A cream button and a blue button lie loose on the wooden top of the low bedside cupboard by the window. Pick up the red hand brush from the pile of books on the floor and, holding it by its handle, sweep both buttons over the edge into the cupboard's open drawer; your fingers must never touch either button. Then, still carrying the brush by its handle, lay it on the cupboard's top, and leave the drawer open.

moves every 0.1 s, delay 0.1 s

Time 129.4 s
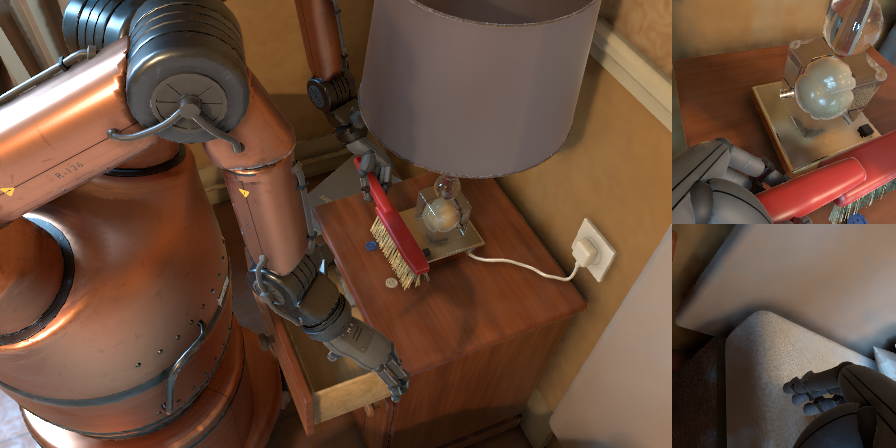C551 R508707353499600500591500459080t513490603i518589604m503590605r489590602e468586360 L517736456490560421415454475001t512471603i517452605m503463602r490460602e480624493

L500505500
L500505500
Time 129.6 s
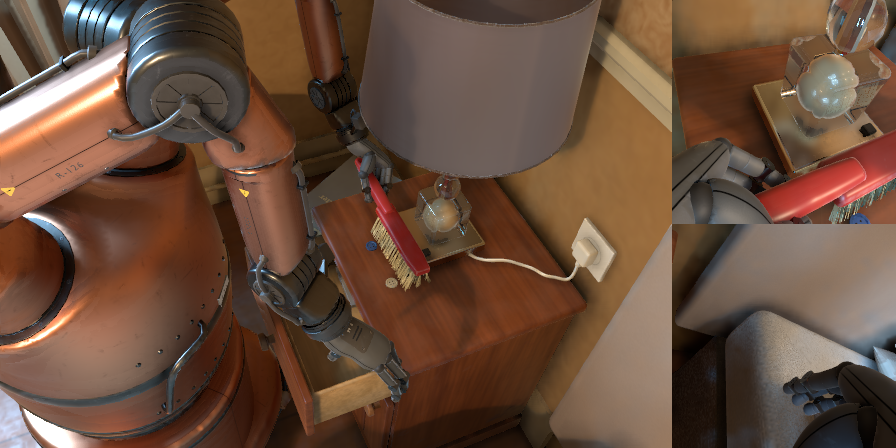C551 R508707353499600500591500459080t513490603i518589604m503590605r489590602e468586360 L518737456490560421415454475001t512471603i517452605m503463602r490460602e480625493

L500505500
L500505500
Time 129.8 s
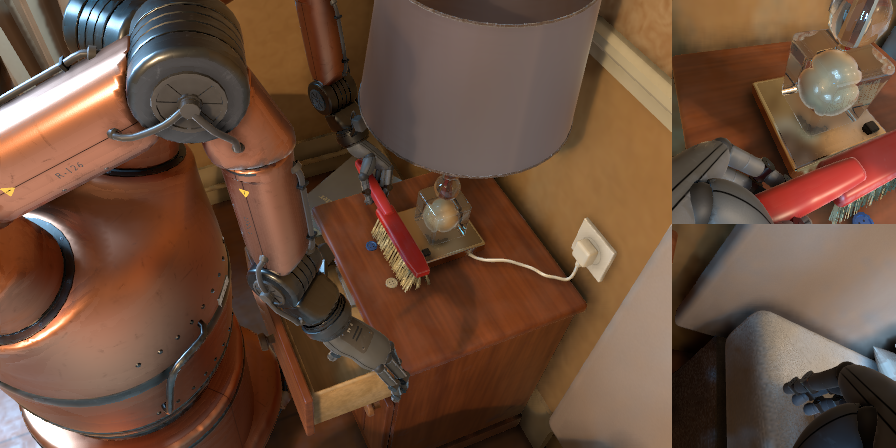C551 R508707353499600500591500459080t513490603i518589604m503590605r489590602e468586360 L518738456490560421415454475001t512471603i517452605m503463602r490460602e481627493

L500499500
Lt502487496i499513495m501502500r500501500
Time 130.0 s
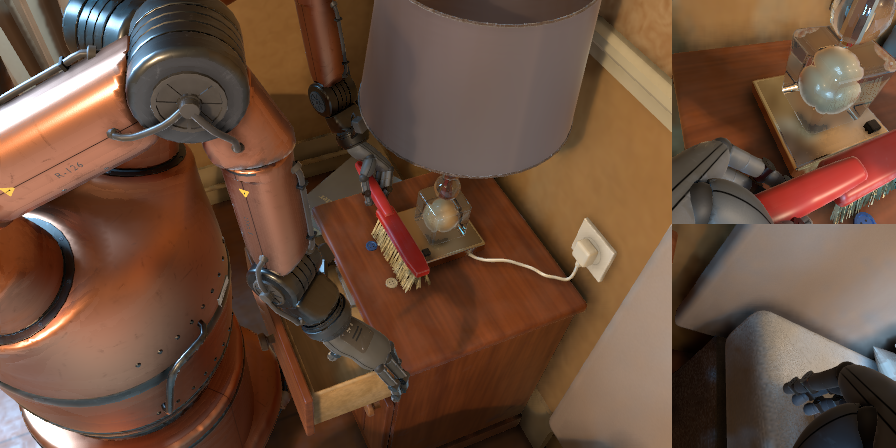C551 R508707353499600500591500459080t513490603i518589604m503590605r489590602e468587360 L517739456490560421415454475000t512471603i517453604m503463602r490460602e481627493

hold
hold
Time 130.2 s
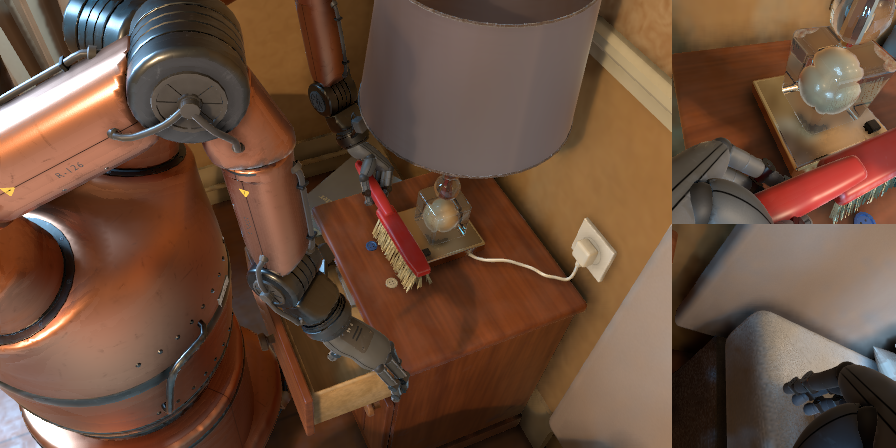C551 R509707353499600500591500459080t513490603i518589604m503590605r489590602e468587360 L518738456490560421415454475000t512470603i516453604m504463602r490461602e481627493

hold
hold
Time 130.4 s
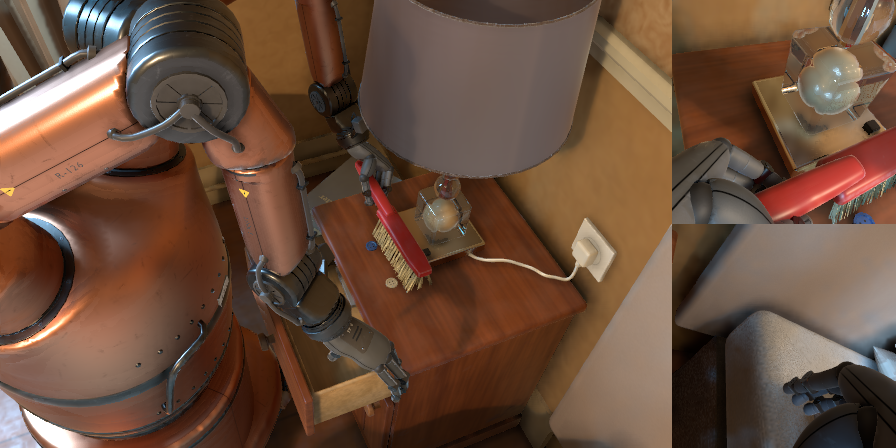C551 R508707353499600500591500459080t513490603i518589604m503590605r489590602e468586360 L518738456490560421415454475000t512470603i515453604m504463603r490461602e481627493

L499499500
L494499498501500500500
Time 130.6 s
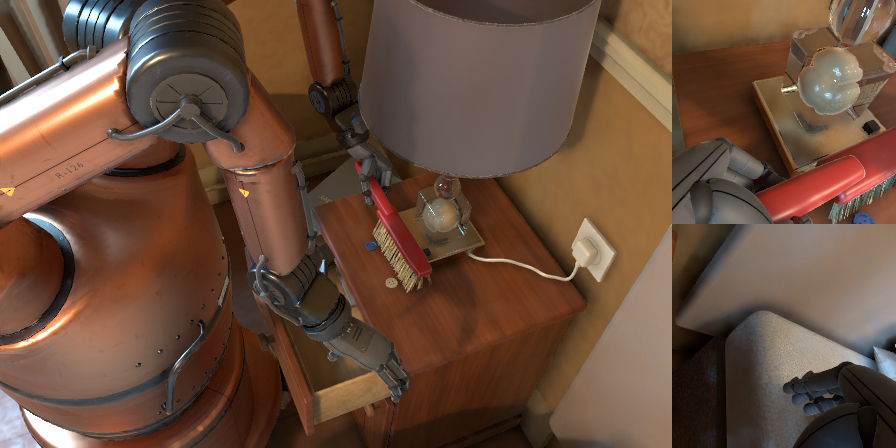C551 R508707353499600500591500459080t513490603i518589604m503590605r489590602e468586360 L518738456490560421415454475000t512470603i515453604m504463603r490461602e481627493

L489499495502500500500
L484499492502500500500t501487496i501514494
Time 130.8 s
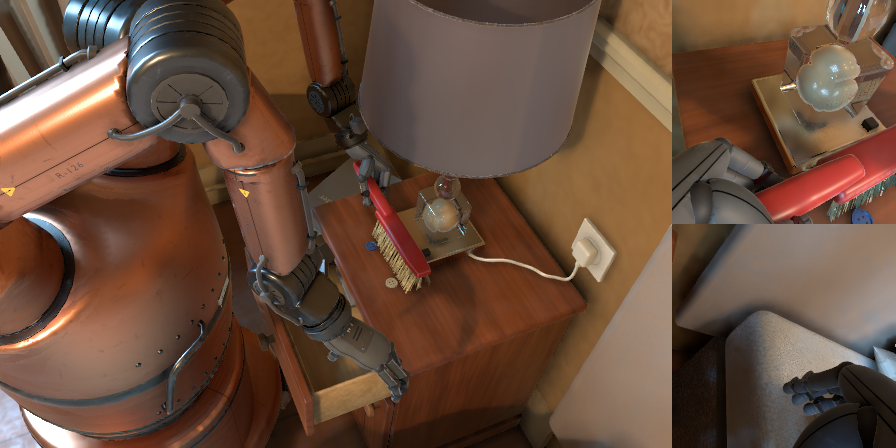C551 R508707353499600500591500459080t513490603i518589604m503590605r489590602e468586360 L515738455490562422415454474000t513470603i515453604m504463603r490461602e479626494

L480500492
L479500492500501500500
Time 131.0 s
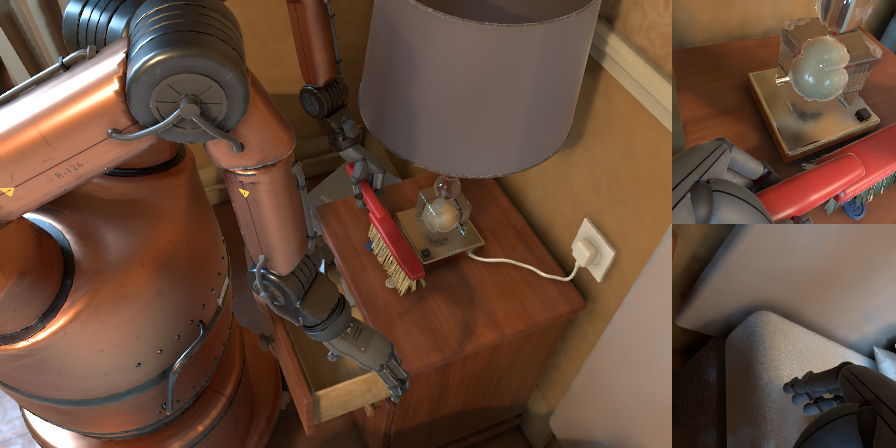C551 R508707353499600500591500459080t513490603i518589604m503590605r489590602e468586360 L511738453490563423415454474000t512470603i515454604m504464603r490461602e476626496

L479500491
L479500491
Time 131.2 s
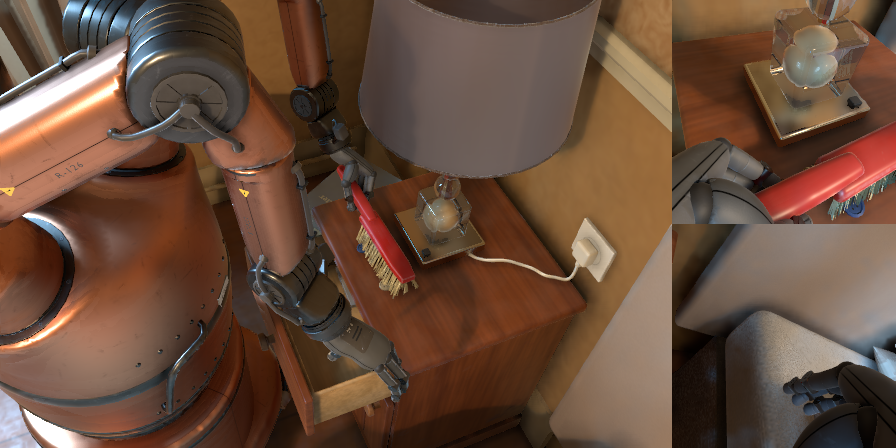C551 R508707353499600500591500459080t513490603i518589604m503590605r489590602e468586360 L507738451490563423415454474000t512470603i515454604m504464602r490461602e474626498

L479500491500501500500e485504508
L479500491t500488497i502514495e487502507
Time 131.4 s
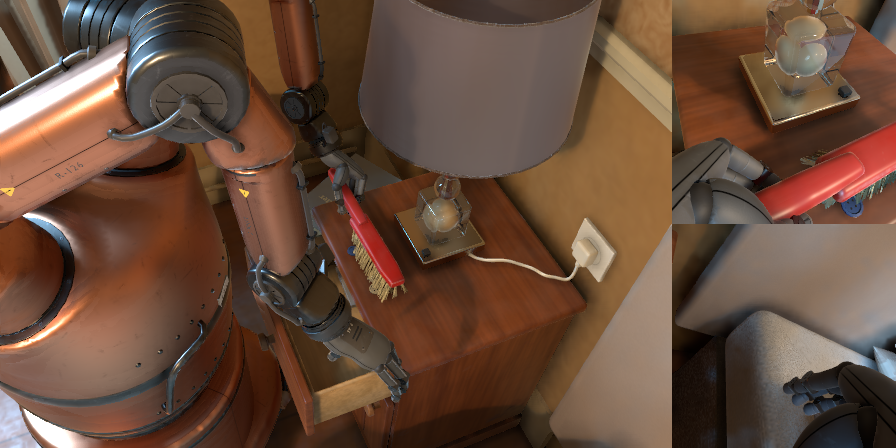C551 R508707353499600500591500459080t513490603i518589604m503590605r489590602e468587360 L503738450489563423415454475000t513470603i515454604m504464602r490461602e470627499

L478500492
L479499492
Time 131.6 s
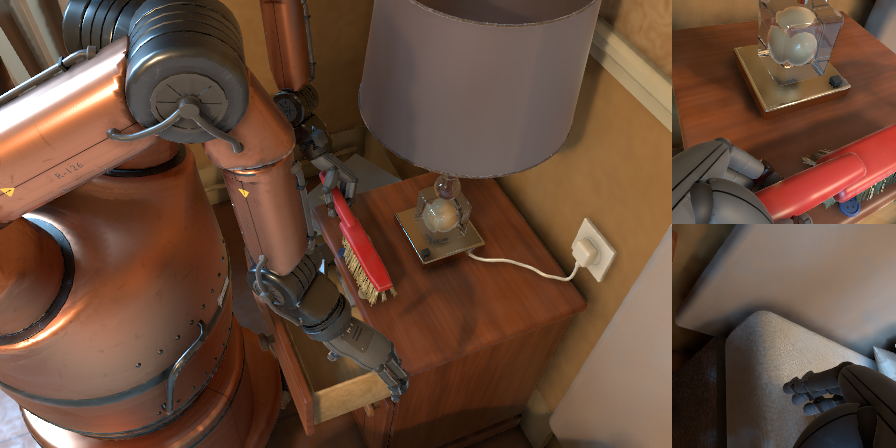C551 R508707353499600500591501459080t513490603i518589604m503590605r489590602e468587360 L498739448489563423415454475000t512471603i518454604m504464603r490461602e468627500

L480499492499501500500t500487495i498511495
L483499493
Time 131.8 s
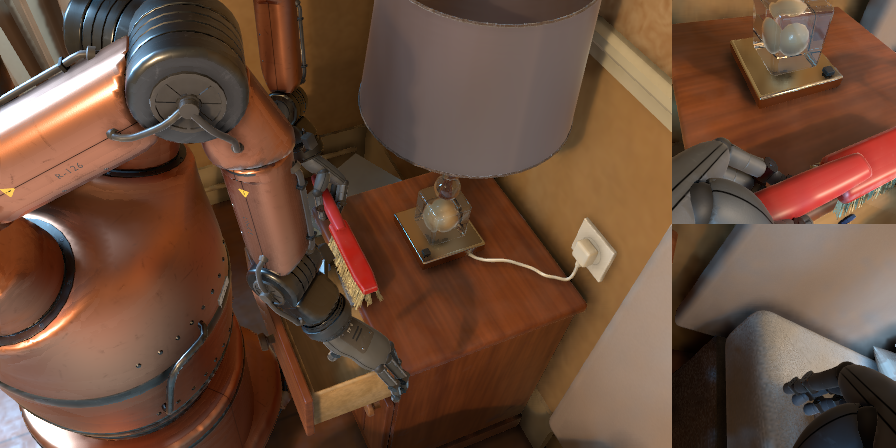C551 R508707353499600500591501459080t513490603i518589604m503590605r489590602e468587360 L494738446488563423415454475000t512470603i519455604m504464603r490461602e467628501

L487499494
L492499496
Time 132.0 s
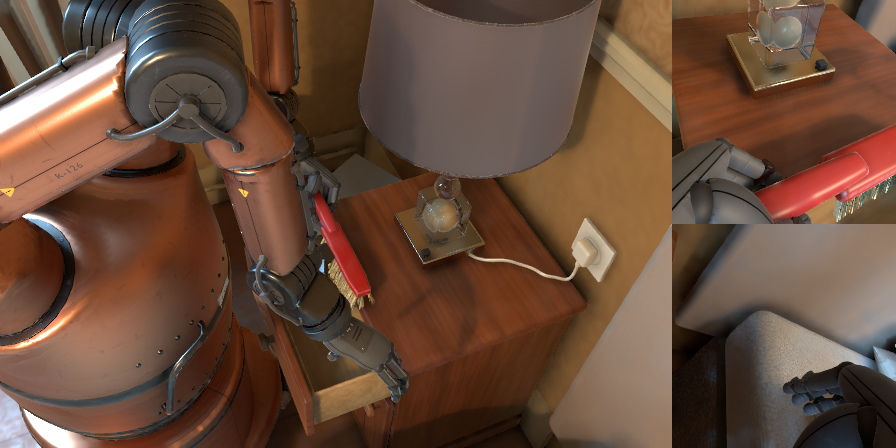C551 R508707353499600500591500459080t513490603i518589604m503590605r489590602e468587360 L491738445488563423415454476000t512469603i516455604m504463603r490461602e466628501

Lt500488496i500512495m500502499
hold
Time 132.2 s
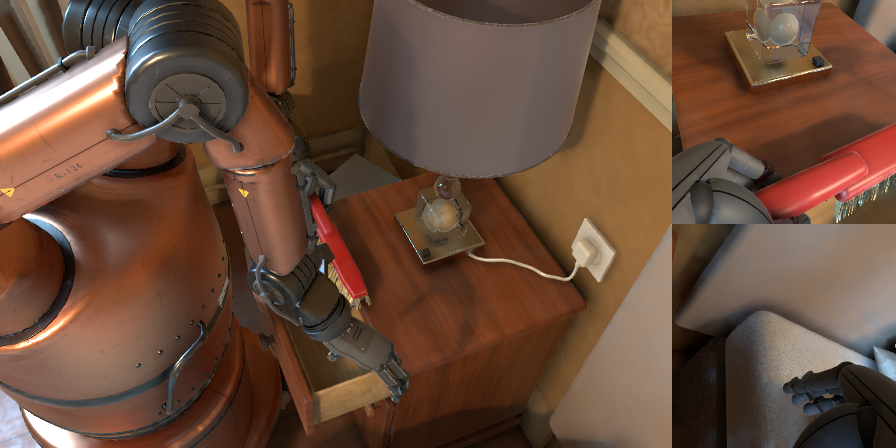C551 R508707353499600500591500459080t513490603i518589604m503590605r489590602e468587360 L490738445488563423415454476000t512469603i516455604m504463603r490461602e466628501

hold
hold
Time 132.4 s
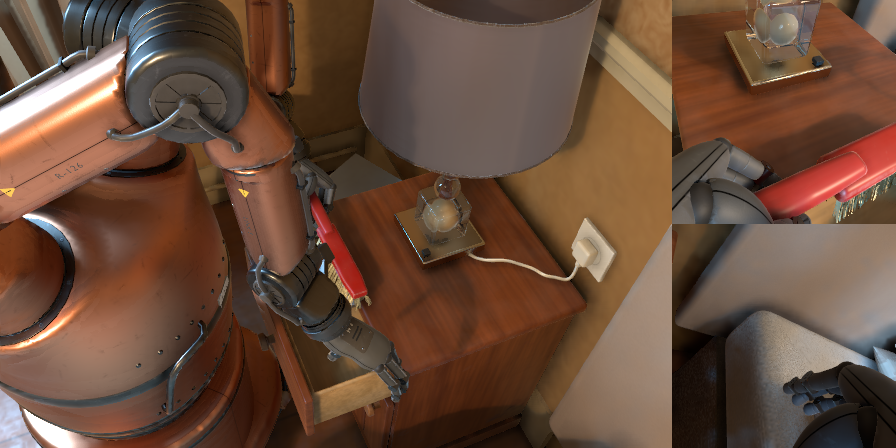C551 R508707353499600500591500459080t513490603i518589604m503590605r489590602e468587360 L490738445488562423415454476000t512469603i516455604m504464603r490461602e466628501

hold
hold
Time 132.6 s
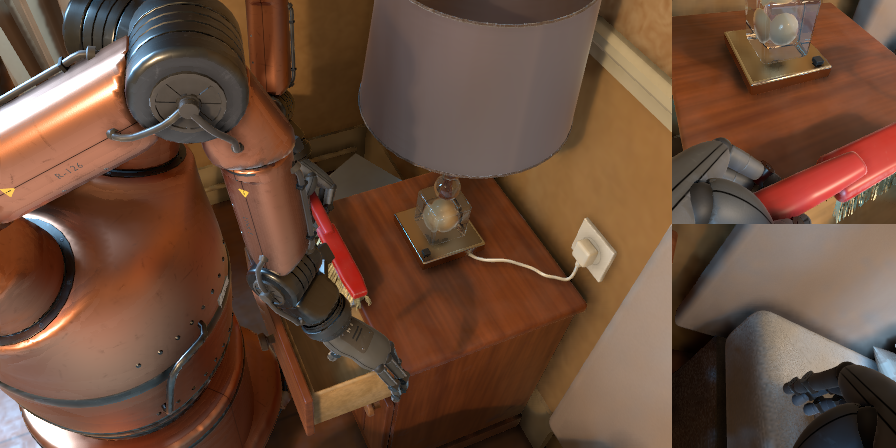C551 R508707353499600500591500459080t513490603i518589604m503590605r489590602e468587360 L490738445488562423415454476000t512469603i516455604m504464603r490461602e466628501

L501494500501500499500
L503489500
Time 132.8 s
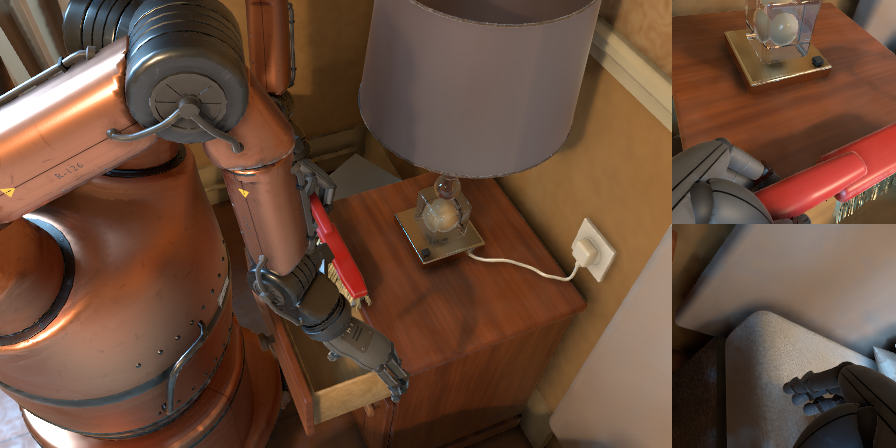C551 R508707353499600500591500459080t513490603i518589604m503590605r489590602e468587360 L490738445489563423414455476000t512470603i516455604m504464603r490461602e466627501

L511487500501501499500
L520487498501501500500
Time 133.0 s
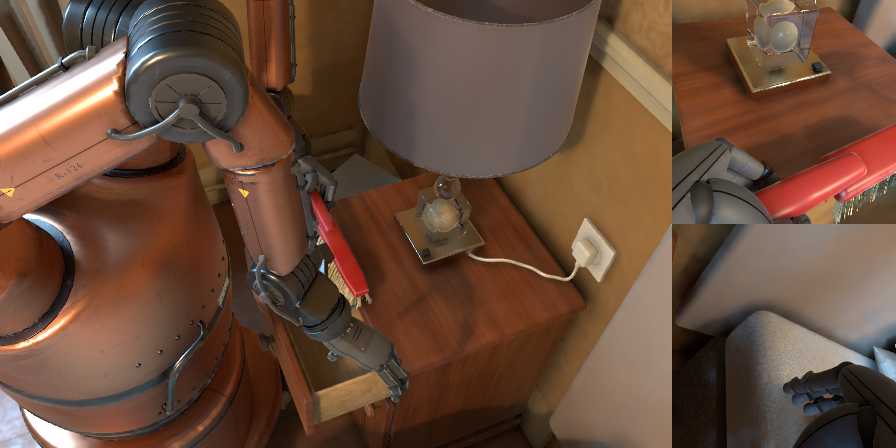C551 R508707353499600500591500459080t513490603i518589604m503590605r489590602e468587360 L492735445488564424414455475000t512470603i515455604m504464603r490461602e468624501

L528491497
L532496496500500499500
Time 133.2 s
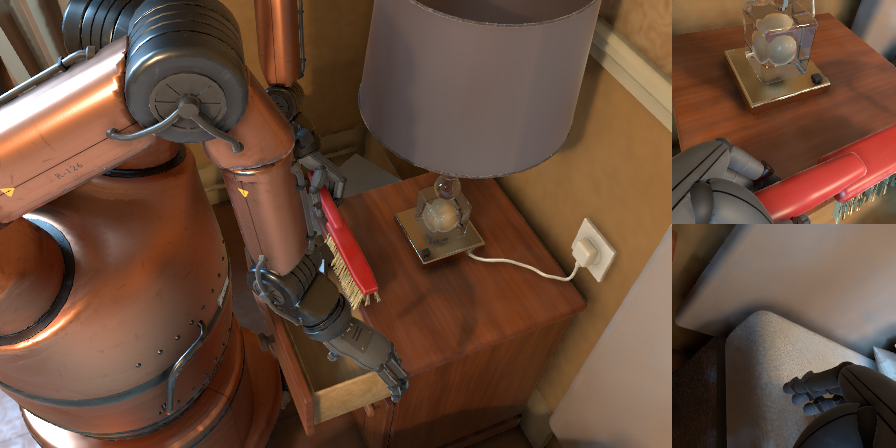C551 R508707353499600500591500459080t513490603i518589604m503590605r489590602e468587360 L498733444488564425414455475000t512470603i515455604m504464603r490461602e471622499

L532500497
L528503497
